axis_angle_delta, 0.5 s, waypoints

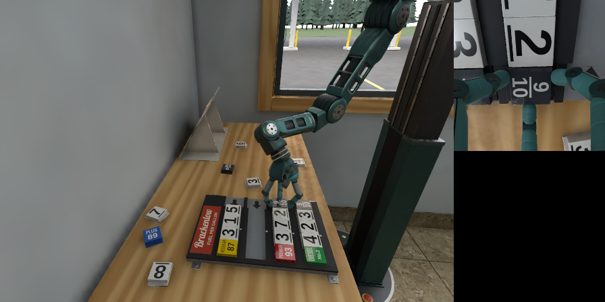R 395 303 34, 0 7 -100, 86 -51 -4, 50, tips 0 -35 152, 33 19 152, -23 13 150. Base. Camera 484 976 573, 12 -88 -47, -99 -13 -1

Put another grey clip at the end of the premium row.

position: 0.1 0.5 1.7; rotation: -0.75 0.65 0.07 0.3; gripper: 6.6; thumb: 0.0 -0.7 0.0; index: 0.6 0.3 0.0; middle: -1.1 0.6 0.2
base: 0.0 0.0 0.0
